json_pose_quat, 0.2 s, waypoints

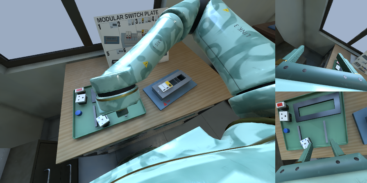R 374 -14 849, 29 7 -96, 2 -100 -7, 57. L 386 428 1150, 81 18 -56, 27 -96 9, 110. Base. Head -23 57. Camera 210 -27 1188, 50 -21 -84, -39 -92 0
{"right": {"position": [0.374, -0.014, 0.849], "rotation": [0.035, -0.989, -0.006, -0.145], "gripper": 0.057}, "left": {"position": [0.386, 0.428, 1.150], "rotation": [0.024, -0.871, -0.144, -0.468], "gripper": 0.110}, "base": [0.000, 0.000, 0.000], "head": [-0.398, 1.001]}

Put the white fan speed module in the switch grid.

{"right": {"position": [0.366, 0.038, 0.847], "rotation": [0.025, -0.982, -0.109, -0.153]}, "left": {"rotation": [0.023, -0.871, -0.144, -0.469]}, "head": [-0.396, 1.000]}
